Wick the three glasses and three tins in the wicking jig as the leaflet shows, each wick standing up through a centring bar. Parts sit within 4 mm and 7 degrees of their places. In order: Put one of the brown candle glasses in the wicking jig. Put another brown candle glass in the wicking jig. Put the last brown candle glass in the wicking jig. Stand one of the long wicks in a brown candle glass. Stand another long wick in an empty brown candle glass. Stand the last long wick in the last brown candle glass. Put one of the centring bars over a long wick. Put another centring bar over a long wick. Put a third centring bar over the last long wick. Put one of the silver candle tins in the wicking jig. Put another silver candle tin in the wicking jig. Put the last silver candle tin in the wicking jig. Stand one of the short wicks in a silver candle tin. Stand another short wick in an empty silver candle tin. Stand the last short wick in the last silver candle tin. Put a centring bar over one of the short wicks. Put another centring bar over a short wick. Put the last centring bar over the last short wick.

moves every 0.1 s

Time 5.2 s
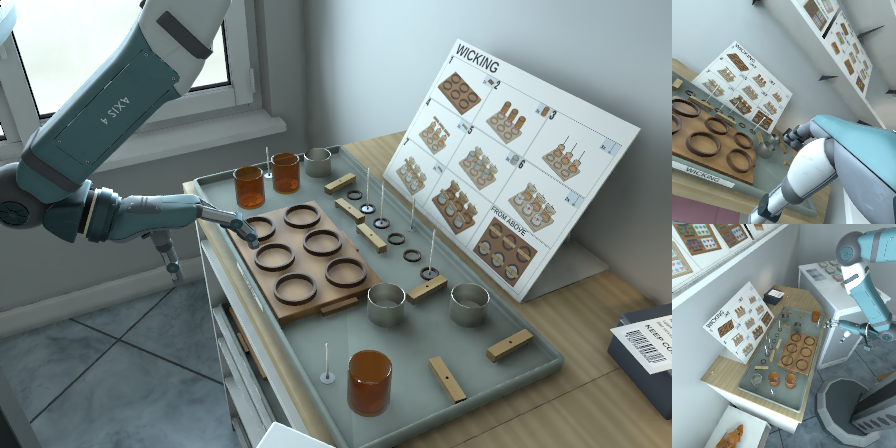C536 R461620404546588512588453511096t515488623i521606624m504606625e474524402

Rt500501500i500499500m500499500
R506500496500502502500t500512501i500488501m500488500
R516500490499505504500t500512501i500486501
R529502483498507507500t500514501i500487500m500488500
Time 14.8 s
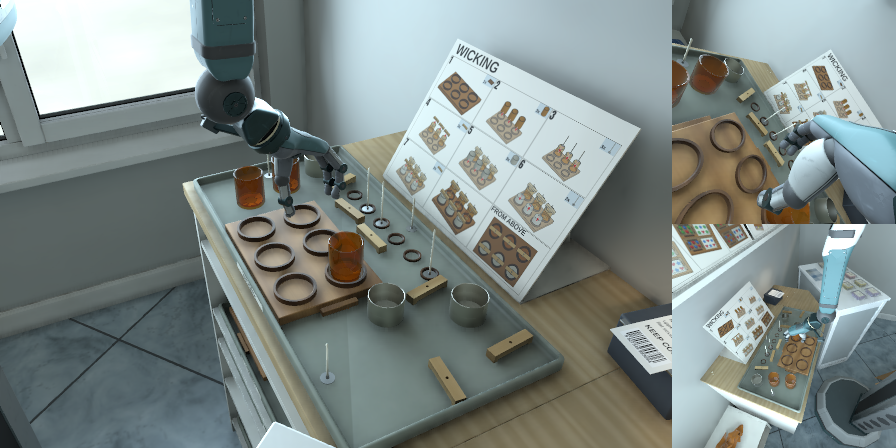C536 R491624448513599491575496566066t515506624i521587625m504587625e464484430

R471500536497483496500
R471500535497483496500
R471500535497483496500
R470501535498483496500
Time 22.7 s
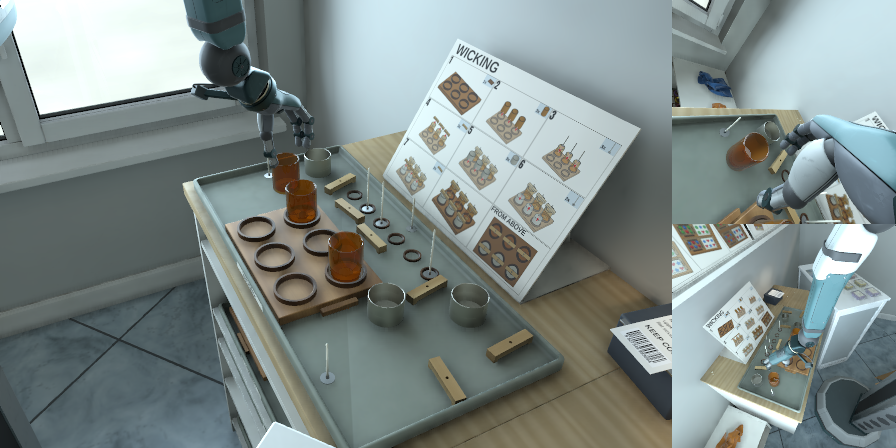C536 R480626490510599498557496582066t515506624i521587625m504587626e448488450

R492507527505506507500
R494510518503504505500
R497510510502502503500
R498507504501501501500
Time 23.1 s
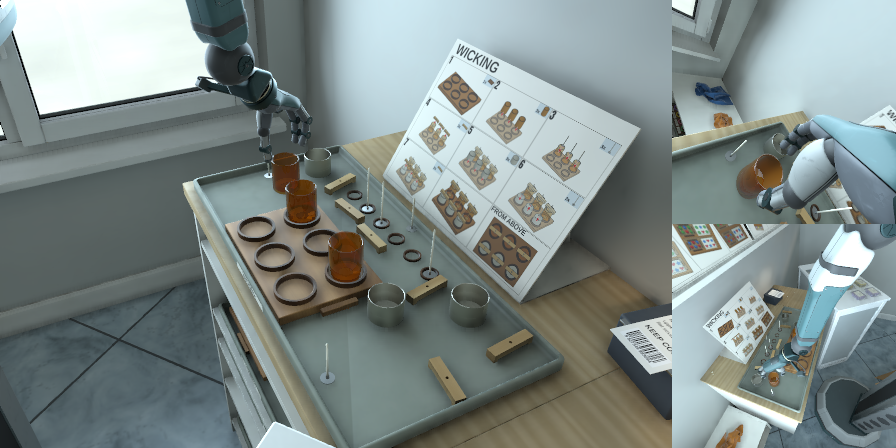C536 R477629498502600502563497578066t515506624i521587625m504587626e446493453

hold
hold
hold
hold
R500511499
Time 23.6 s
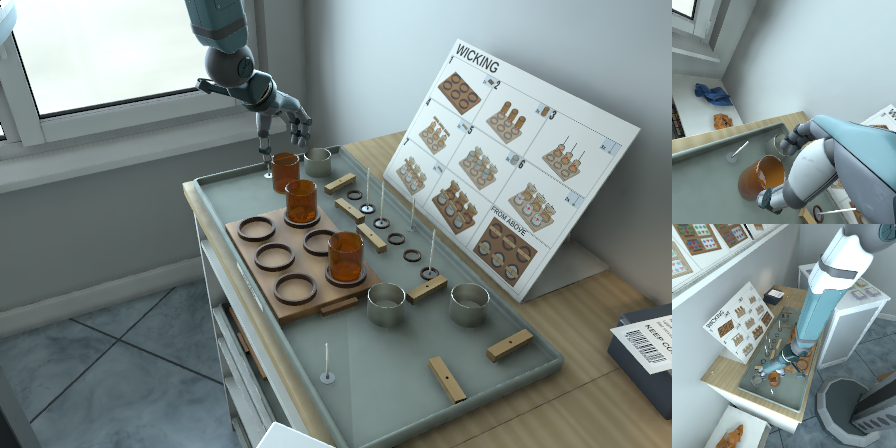C536 R477630499502600503563497578066t515506624i521587625m504587626e445494454

R500520499
R500521500
R501515500
R500508499
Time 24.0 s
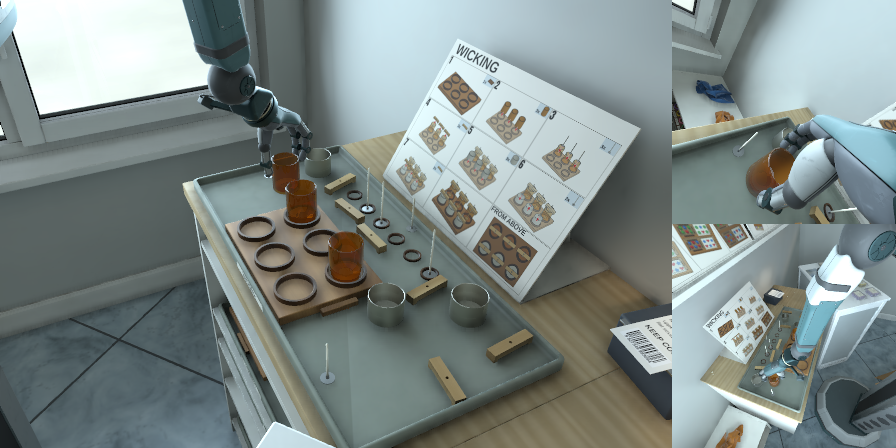C536 R477638499502600502563497578066t515506624i521587625m504587626e446501454

hold
hold
hold
Rt500505500i500494500m500495500
hold
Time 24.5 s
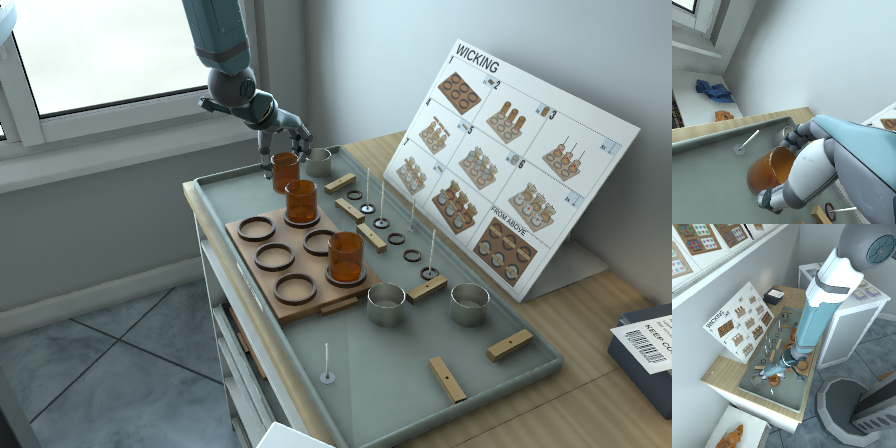C536 R477638499502600503563497578064t515507624i521586625m504586626e446502454

Rt500505500i500494500m500495500
Rt500504500i500495500m500495500
Rt500504500i500495500m500495500
Rt500504500i500495500m500495500
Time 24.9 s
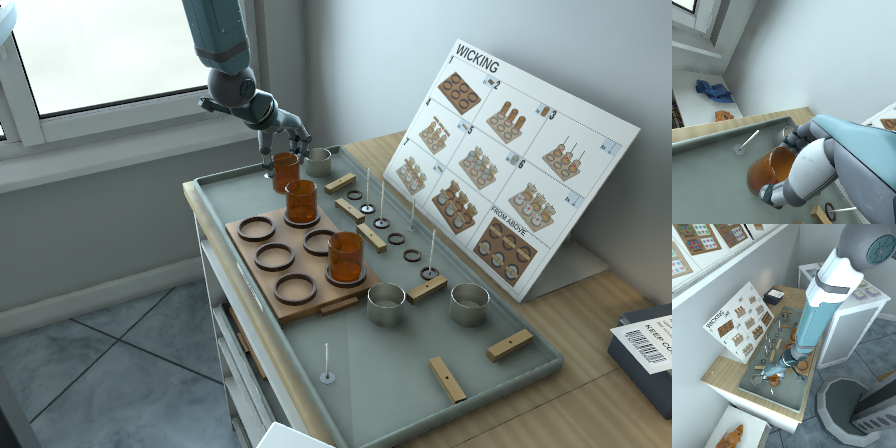C536 R477638499502600503563497578052t515512624i521579625m504580626e446502454

Rt500504500i500501500m500494500
Rt500501500i500499500m500499500
Rt500506499i500496500m500499499
Rt500511499i500493500m500497499
R500493500t500512499i500493499m500496499
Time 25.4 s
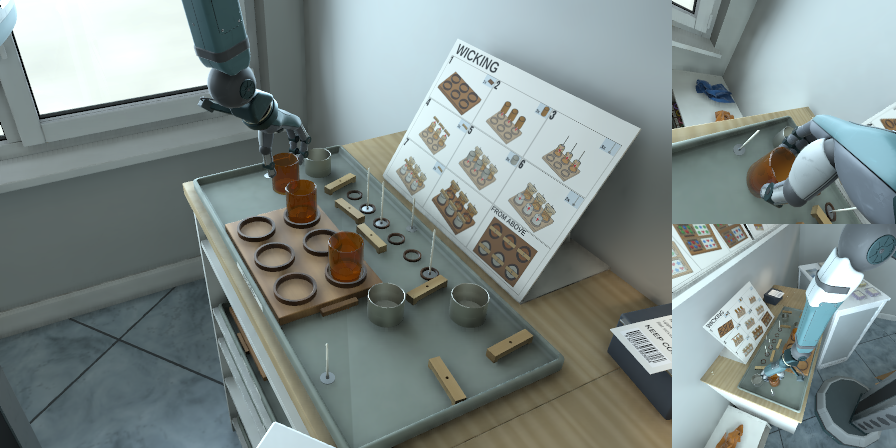C536 R477638498502600502563497578048t515514624i521577626m504578626e446502454

R500481500t501513499i500492499m500494499
R501468498i499491499
R502457494500501500500t501513498i499492499
R505453487500503500500
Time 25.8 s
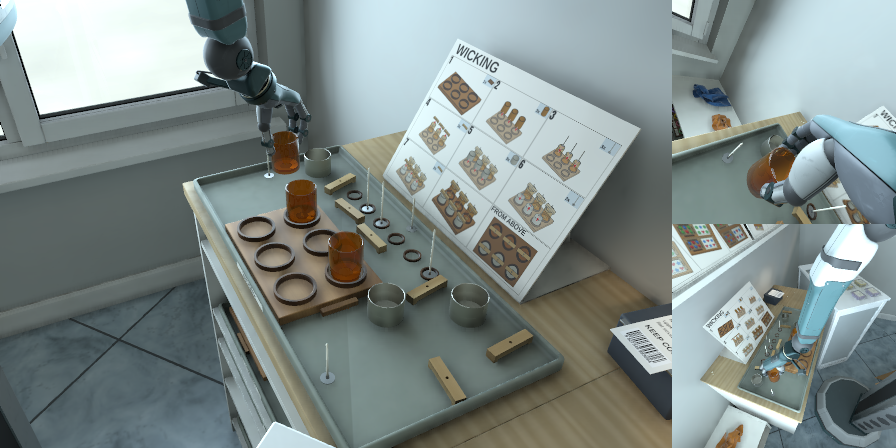C536 R478623497503600503564496577047t515514625i521576626m504577626e446490453

R509458476500505500500
R513470465500507500500
R517486456500509500500
R519496451499510501500
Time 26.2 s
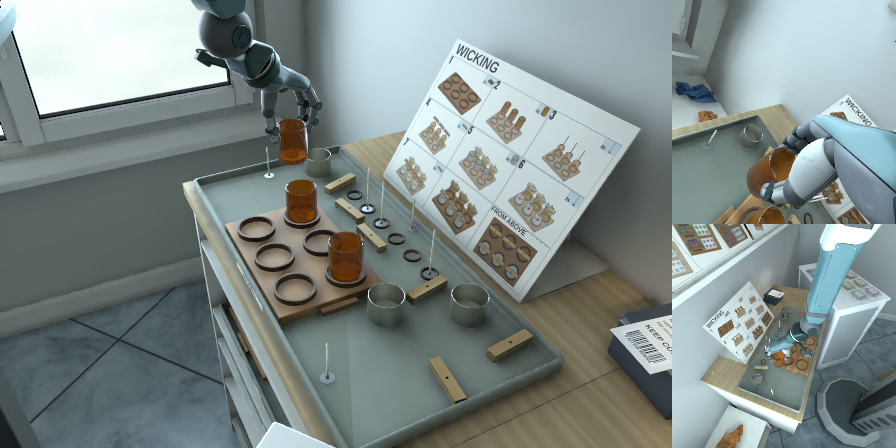C536 R484613481503600503572496569047t515515624i521576626m504577626e449476445

R519500450499511501500
R519500449500511500500
R520500448500512499500
R519505450500511500500
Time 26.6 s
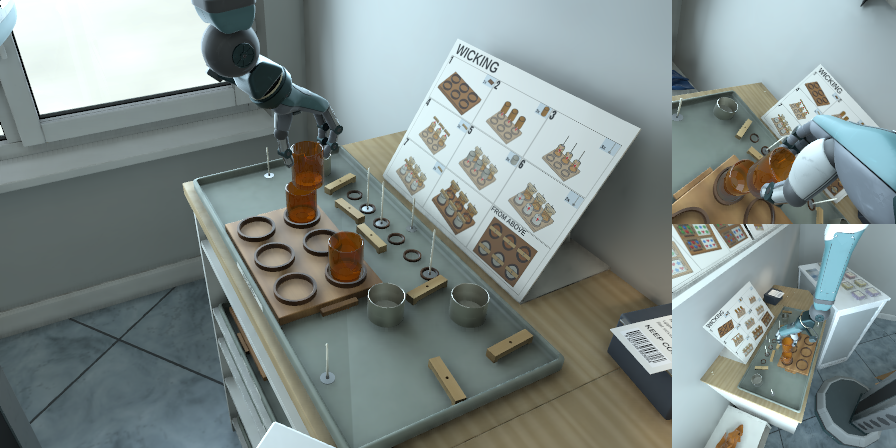C536 R491613460503600503583496556047t515515624i521576626m504577626e457475434

R517515455499511500500
R514525465499508500500
R509531478499505500500
R504528488
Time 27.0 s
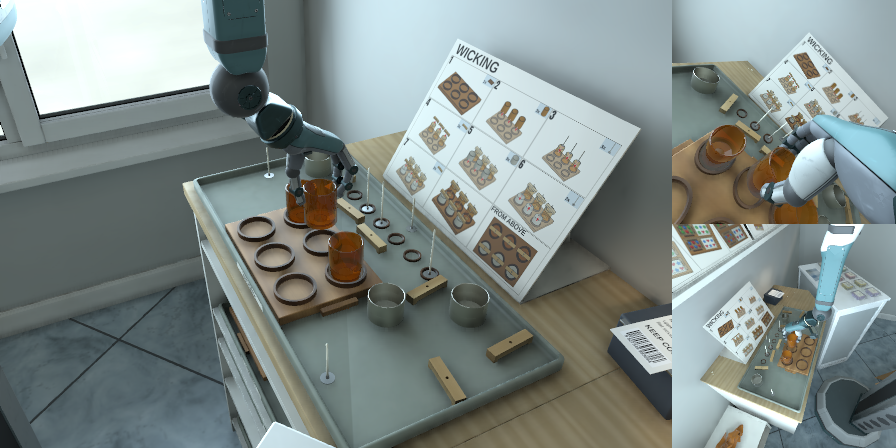C536 R496624448503600502588497547047t515515624i521576626m504577626e465483428

R501521495500501500500
R501512498
R501505499
hold
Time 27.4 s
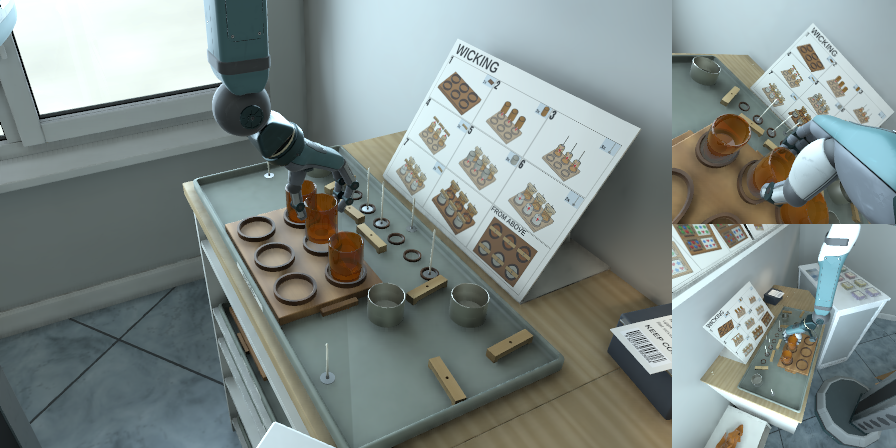C536 R496629448503600501588497547047t515515624i521576626m504577626e466489427

hold
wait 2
R500506500501501500500
R500512500
R500513500
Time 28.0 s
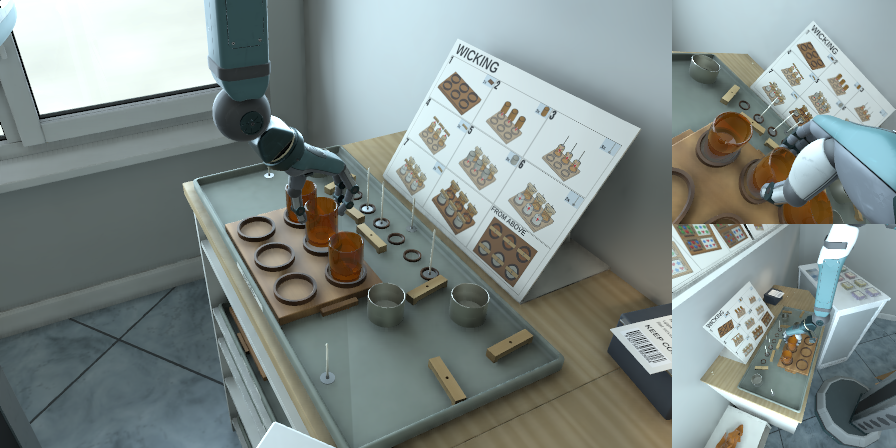C536 R496631448503600502589497546047t515515624i521576626m504577626e467492428

R500510500
R500505500
Rt499513499m501495499
hold
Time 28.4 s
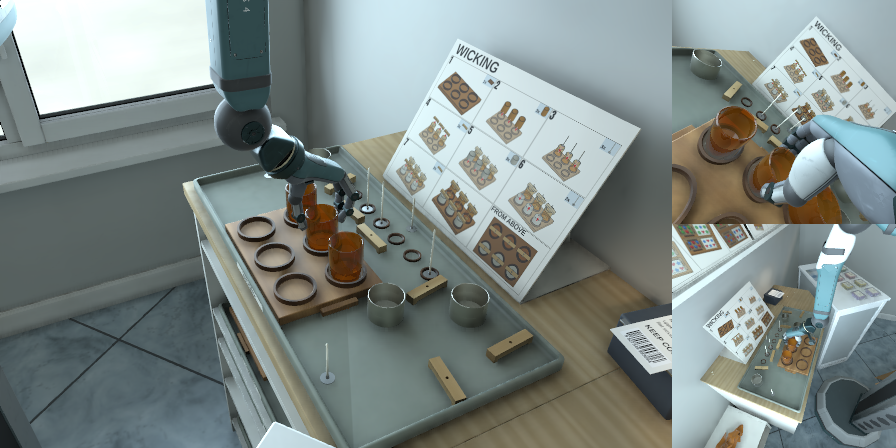C536 R496634448503600502589496546047t515514624i521576626m504577626e467495428

hold
Rt500507499i500496499m500497499
Rt501500500i500501500m499500500
Rt501498500i500502500m500502500
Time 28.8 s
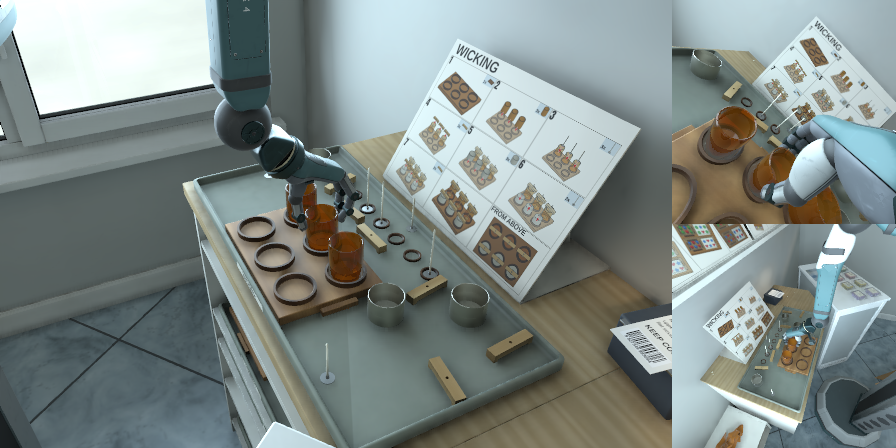C536 R496634448503600502589497546049t515513625i521577625m504577626e467495428

Rt501496500i500504500m500504500
Rt500491500i500511500m500510500
Rt500493500i500509500
Rt500497500m500505500
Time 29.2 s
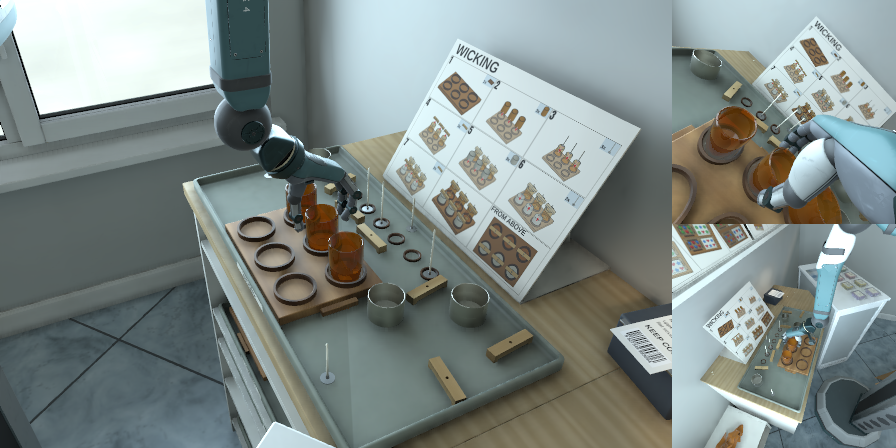C536 R496634448503600502589496546065t515506625i521586626m504586626e467495428

hold
hold
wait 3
R500495500
R500488500
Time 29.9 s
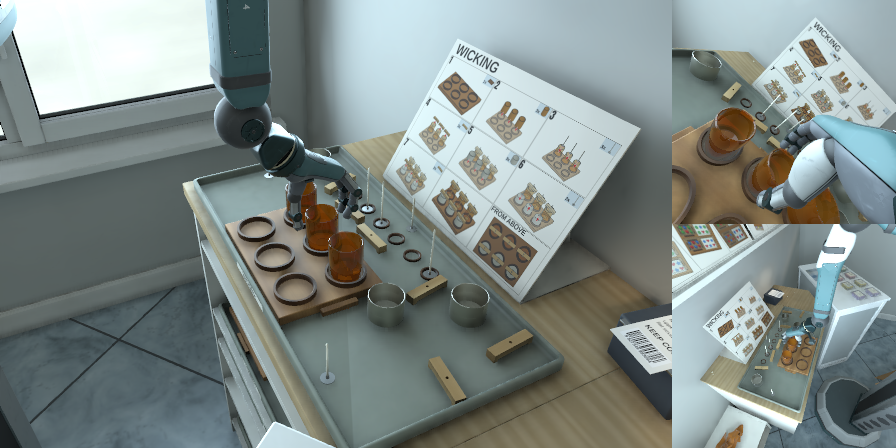C536 R496633448503600502589496546066t515506625i521587625m504587626e467494428

R500484500
R500486499
R499491499
R500495500
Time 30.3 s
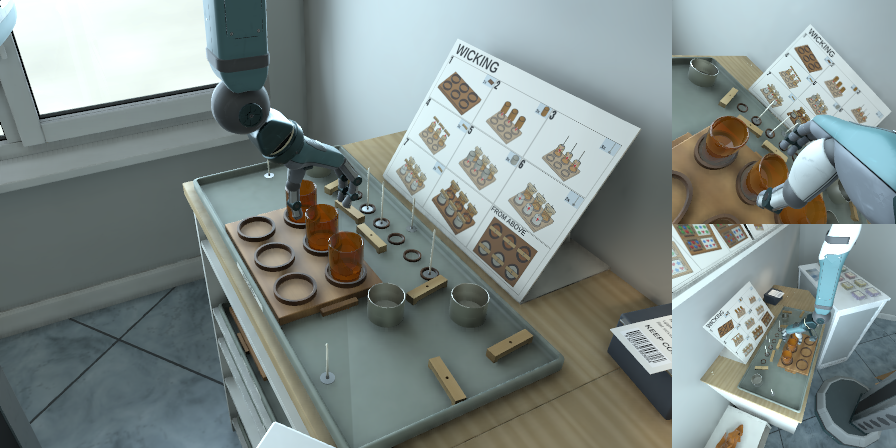C536 R496628448503600502589496546066t515506625i521587625m504587626e466488427

hold
R500500500
hold
Ri500501500m500499499
Rt500496500i498505500m500488496
Rt500489500i496512500m501469482
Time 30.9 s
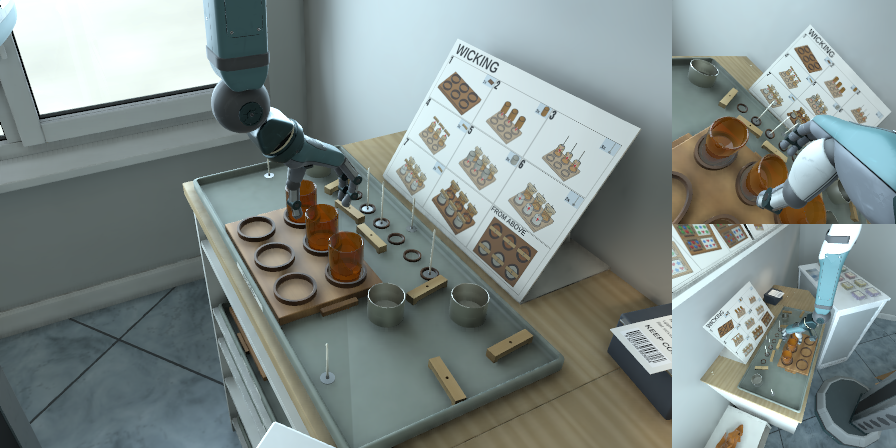C536 R496628448503600502589496546066t515505625i521589626m504583624e466488427

Rt500485499i495514499m502463464
Rt500487498i496511498m502473461
Ri498506498m501488473
hold
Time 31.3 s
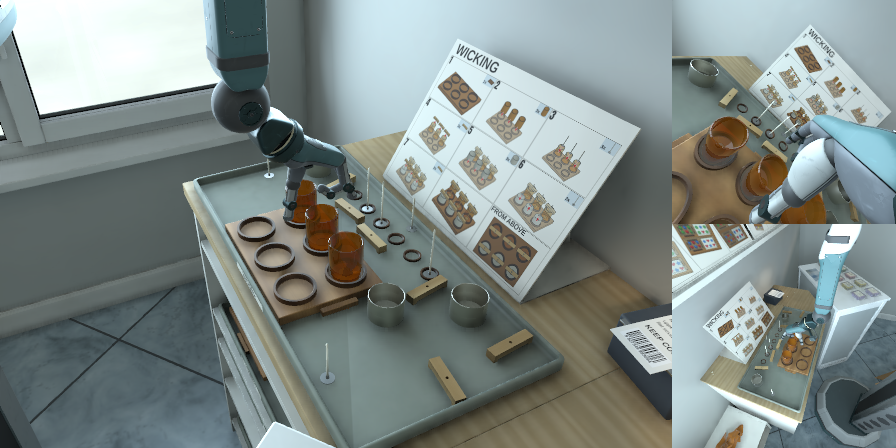C536 R496628448503600502589496546070t515489623i515605624m506545582e466488427

Rm500498493
Rt500499500m500500495
hold
R500499500t500514502i500485502
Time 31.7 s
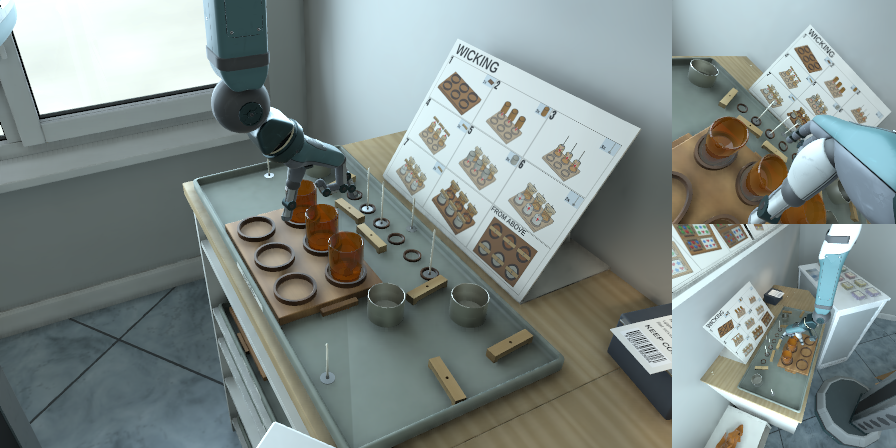C536 R496628448503600502589496546072t515487623i515606623m506544574e466488427

R501497501t501515501i500481498
R502494501t501512500i500485495
R504493502t500507496i500486483
R506493504t500510490i501489486
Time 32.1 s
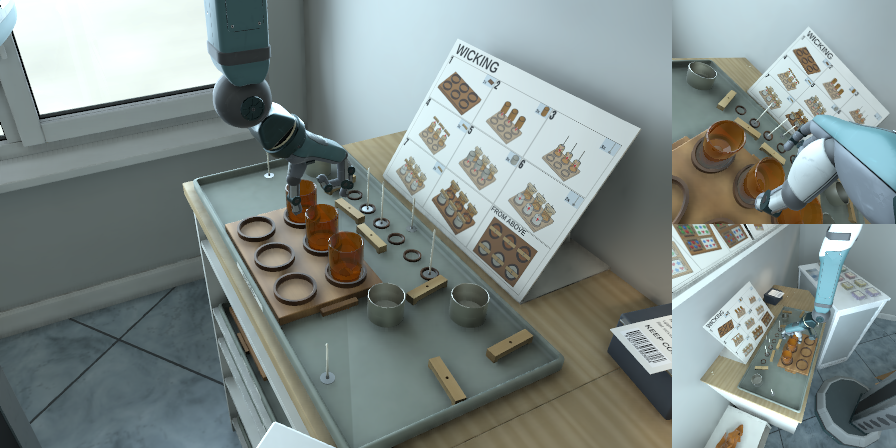C536 R497626448503600502589496546044t516504624i515582617m506544574e466486427

R507495505t500512484i501490491
R509495506t500510486i501491498
R511496508500499499500t501510492i502487500
R512497509t501509497i501489500
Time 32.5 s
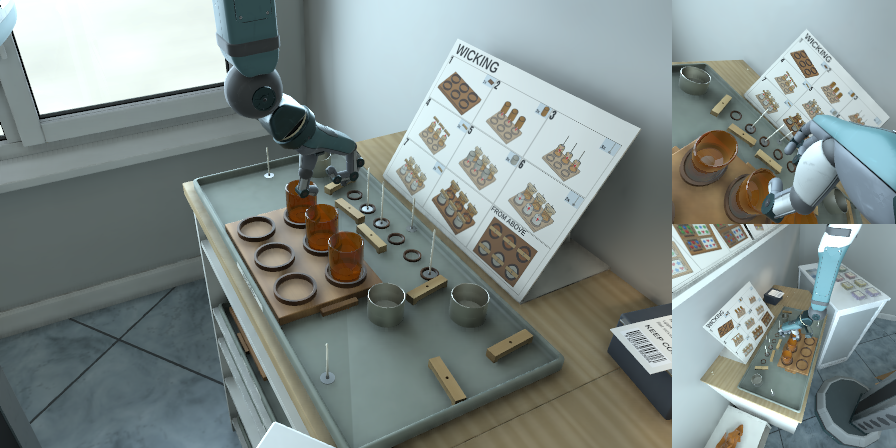C536 R501624451503600502588496547023t516518607i517568608m506544574e465485427

R512498509501500499500t502511499i501494499
R513498509501500499500
R514498509t500506500
R514498510500499499500t499496500i500498500
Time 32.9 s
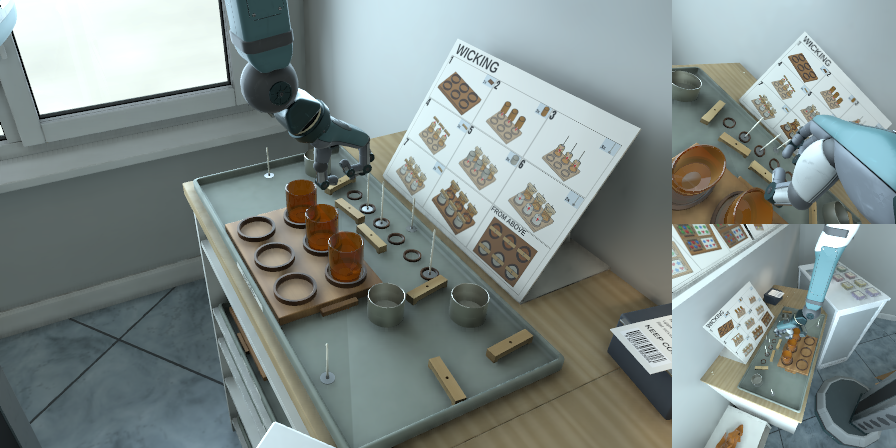C536 R507623455504600503588495547009t518529607i518563608m506544574e465485428

R513499510t499495500i500499500
R513500509500499499500t500503500
R513501509t501504500
R514501509501500499500t501504500
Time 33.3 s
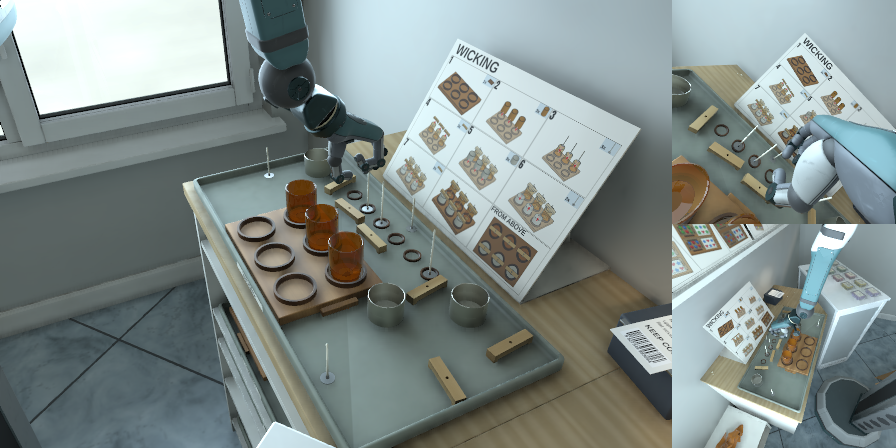C536 R512623459505600503588494548008t517529607i518562608m506544574e465487428

R513501509501500499500t500500499i500499499
R512501509500499499500t500502498i500496498m500500499
R511502508500499499500t500500499i499500500m501500500
R511502507t500502500i500498500
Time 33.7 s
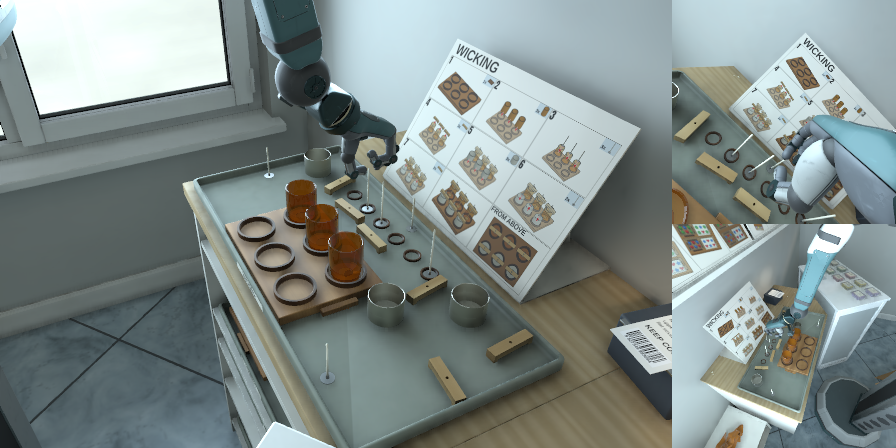C536 R518623463506600504587493549006t518531605i518560607m506543573e465490429

R510503507t500500501i500502501m500500501
R508503506t500501501
R507504505500500499500
R507504504
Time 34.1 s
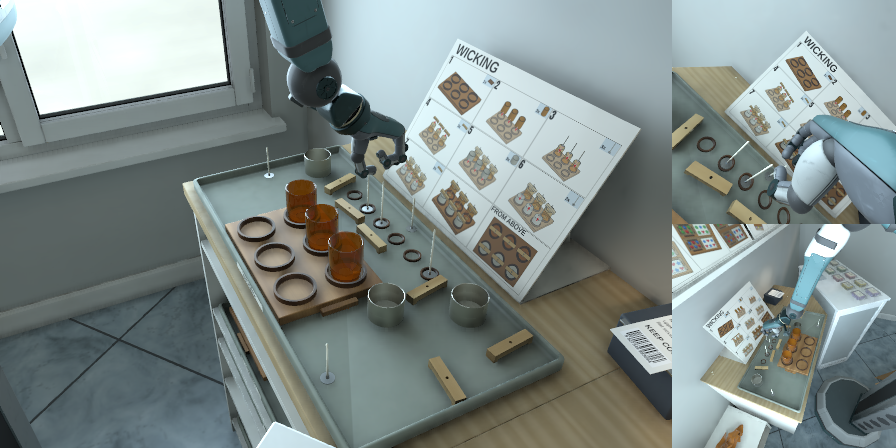C536 R521625465507600504587492549006t518532606i518562608m506543574e466493430

R505505503
R503505502
R503505502500500499500
R502504501
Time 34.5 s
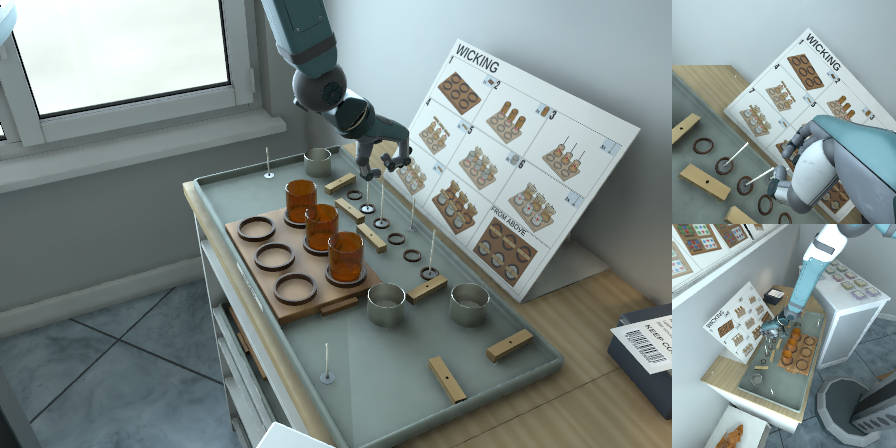C536 R523627467507600504587491549006t517532607i518562608m506543574e466496430

R501504500
R500503500500500500500
hold
hold
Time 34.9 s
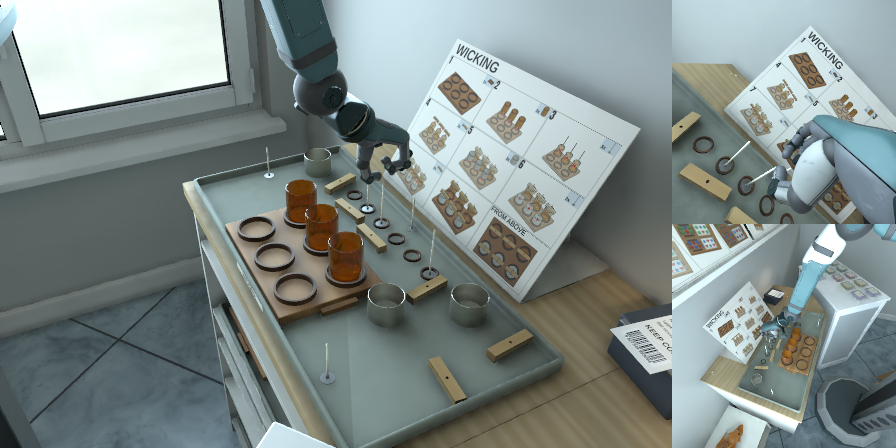C536 R524628467508600504587491549006t517532607i518562608m506543574e466497430

hold
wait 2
R500507500
R501514500
R501515500
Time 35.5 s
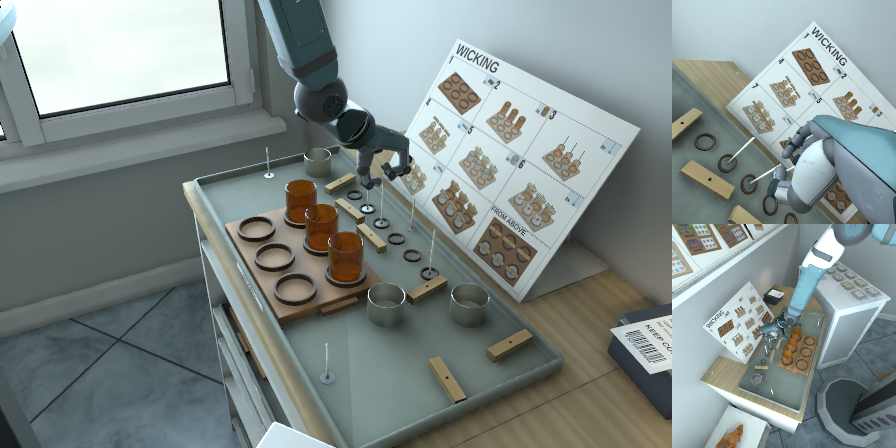C536 R524631467507600504587491549006t517532607i518562608m506543574e466500430

R500511500
R499506499
hold
hold
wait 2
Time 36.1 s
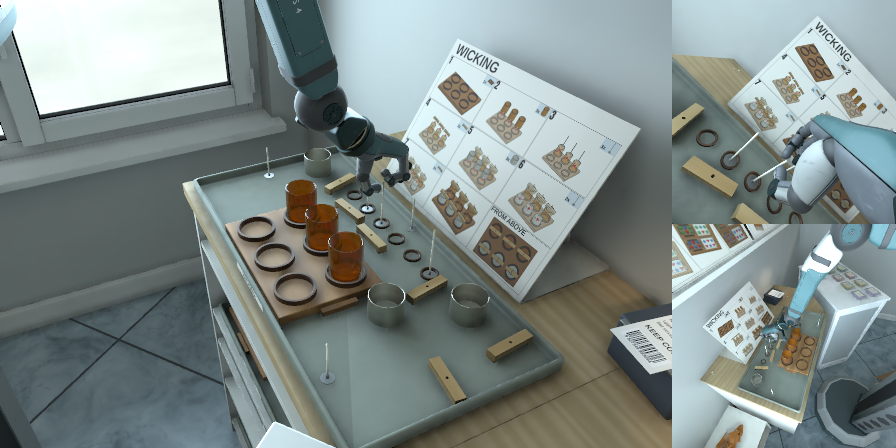C536 R524634467508600504587491549006t517532607i518562608m506543574e466503430

R500500500t500505500i500495500
hold
Ri500495500
Ri501495500
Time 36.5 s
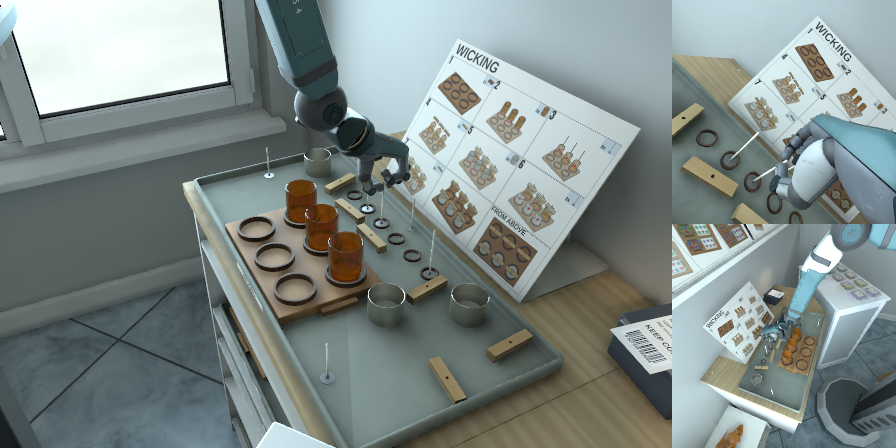C536 R524634467508600504587491549000t518537607i518557608m506543574e466503430

Ri501495500
Rt500496500i501495500
Rt500500499i500498499
Rt500503498i500498498m500500497
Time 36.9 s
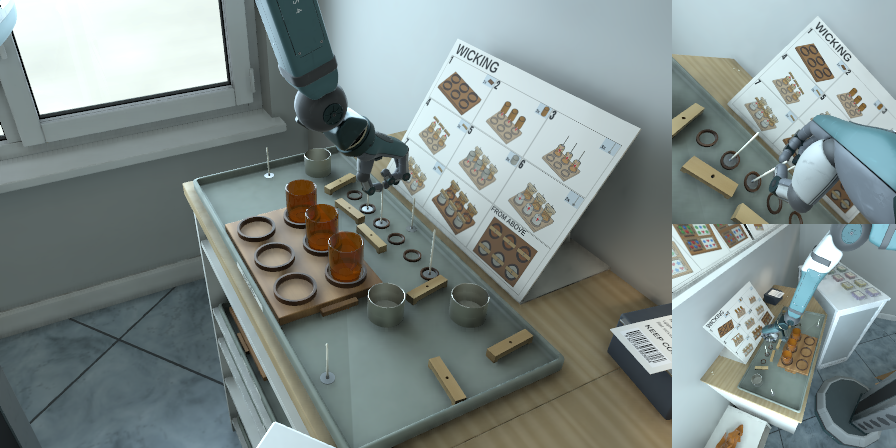C536 R524634467508600504587491549000t517535606i519552608m506543574e466503430

hold
Rm500500497
Ri500498500m500500497
Rm500500497
Rm500500497
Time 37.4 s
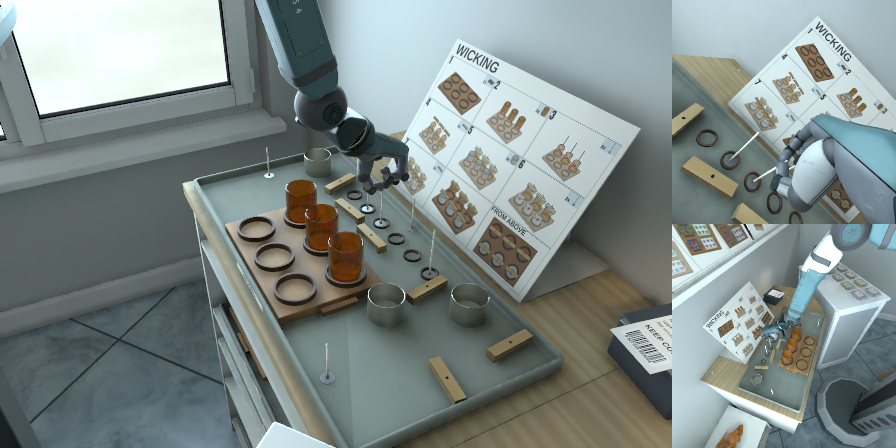C536 R524634467508600504587491549000t517537605i519552608m506544569e466503430

Rm500500497
Rt501502500i501498499
hold
hold
R500487500
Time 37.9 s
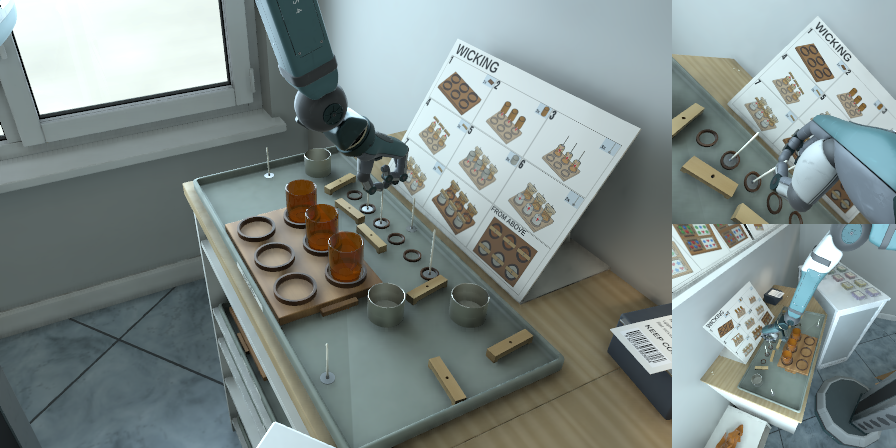C536 R524634467508600504587491549000t518537606i520552608m506544566e466503430

R499473499
R496460497
R491454493
R483456487500501500500
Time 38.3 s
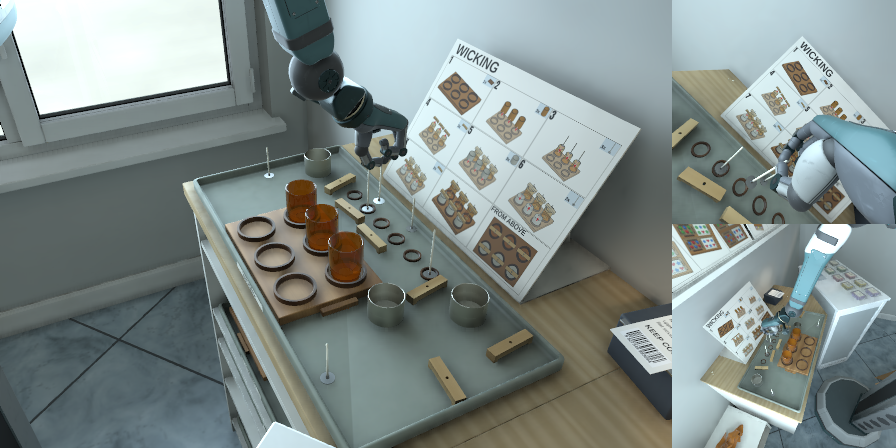C536 R522619465508600504587491549000t518537606i520552608m506544566e465488429

R474463480
R465477473500501501500
R460490470500502501500
R462500471
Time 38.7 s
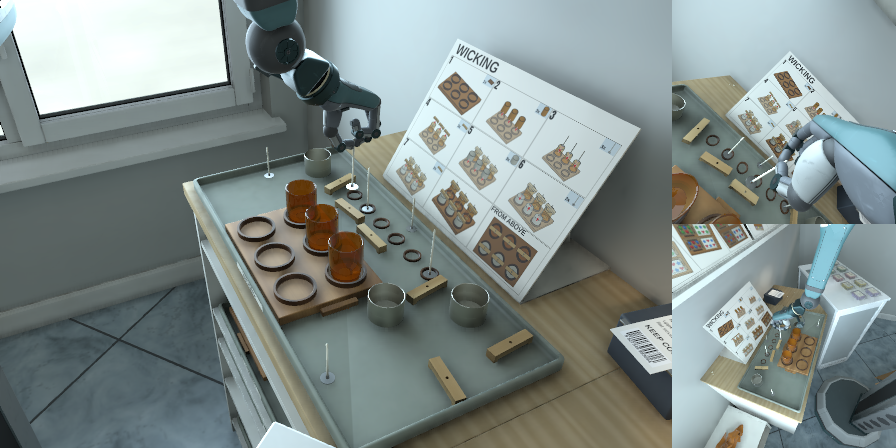C536 R508608455508600505588491547000t518537606i520552608m506544566e462473426

R468505475499501501500
R478509482
R486510490500501500500
R493507495
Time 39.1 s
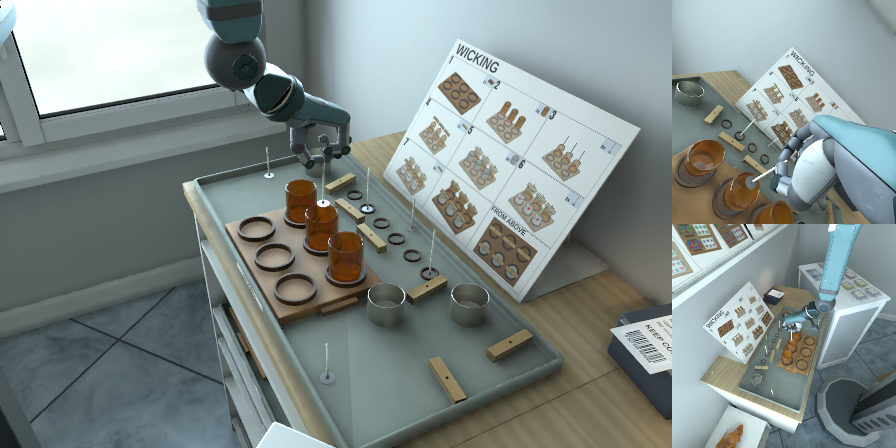C536 R498611447508600504588491546000t518537606i520552608m506544566e463474425

hold
hold
hold
hold
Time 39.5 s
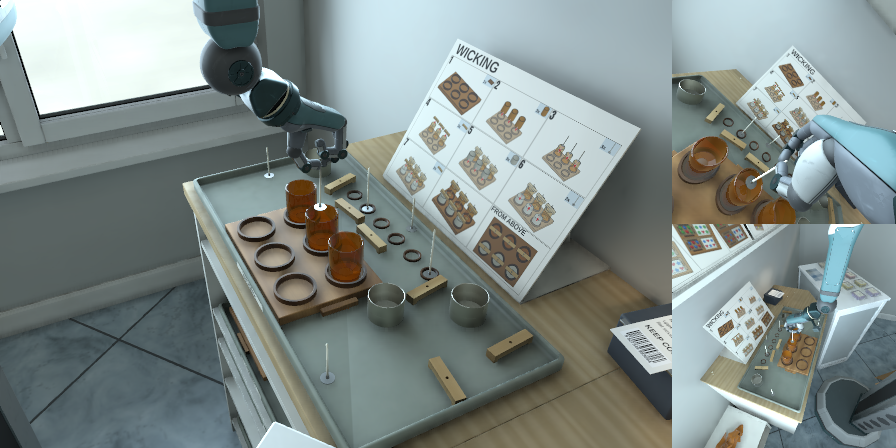C536 R498612447508600504588491546000t518537606i520552608m506544566e463474425

R500510500
R500521499500500499500
R500528499
R501529499500499499500
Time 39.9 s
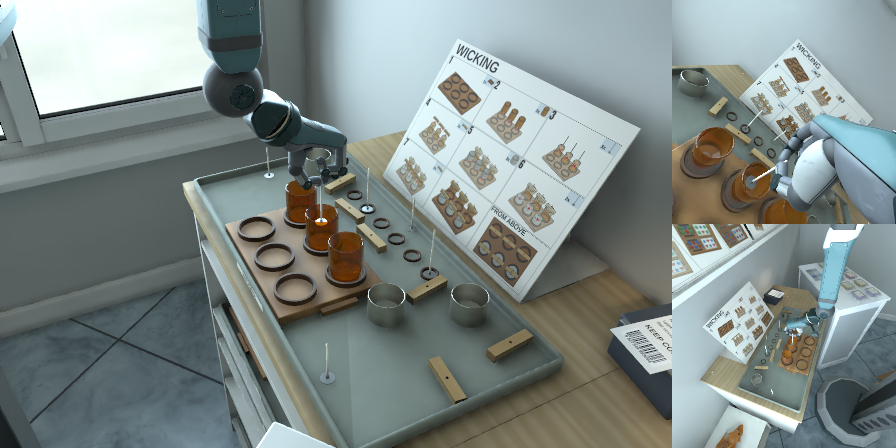C536 R498621447509600504588490546000t518537606i520552608m506544566e465481426

R500525499
R499520500
R499514500
R500510500
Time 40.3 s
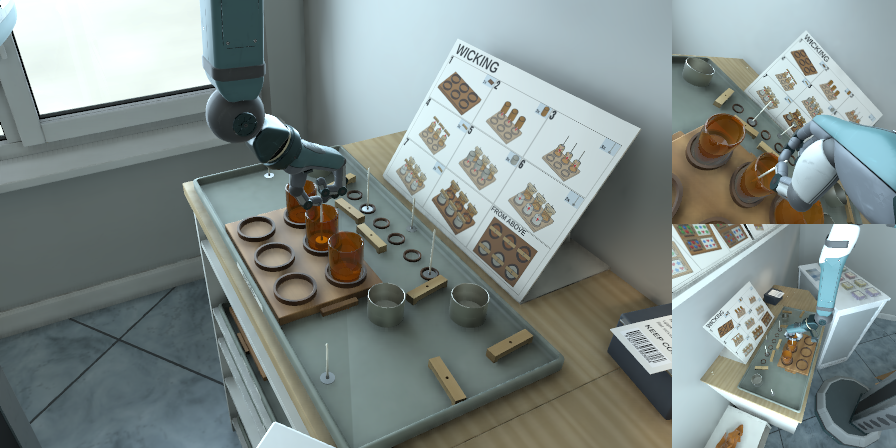C536 R498629447509599504588490546000t518537606i520552608m506544566e467490427

hold
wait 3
Rt500501500i500499500
Rt500498500i500502500
Rt500495500i500505500
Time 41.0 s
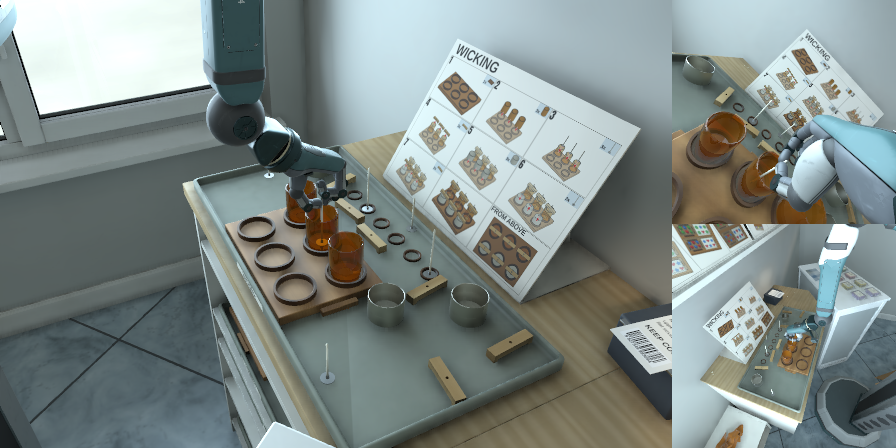C536 R498629447509599504588490546000t518537606i520552608m506544566e467492427

Rt500492501i499510500m500500502
Rt500495501m500500505
Rt500499500i499505500m500500506
Ri499501500m500500505
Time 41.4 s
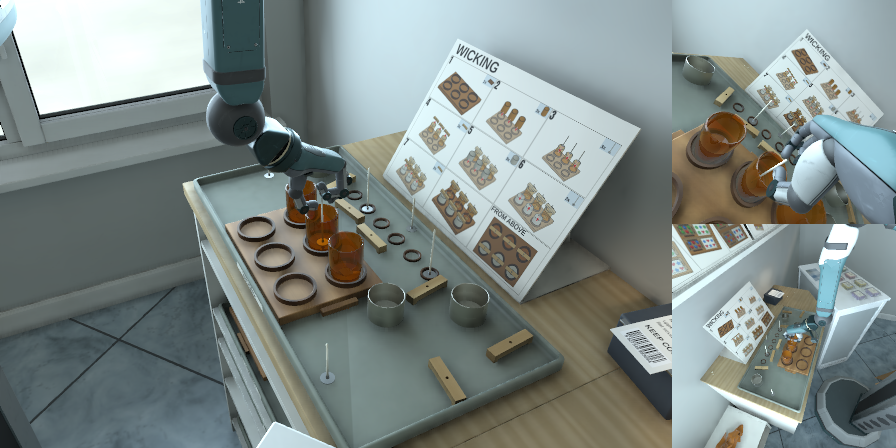C536 R498629447509599504588490546007t518531607i519562608m506543571e467492427

hold
Rt500501500
Rm500500501
hold
R500494500
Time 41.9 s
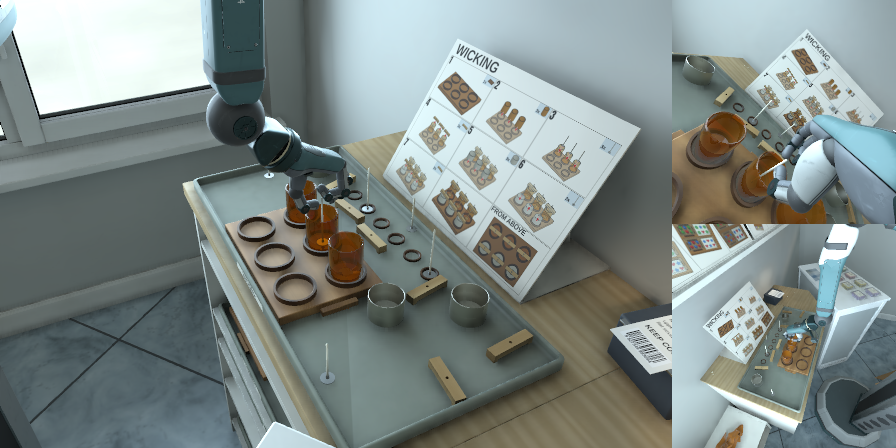C536 R498629447509599504588490546005t518532607i518562608m506543574e467492427

R501484501
R506480509500499500500
R515483524500497500500
R523489536500496501500
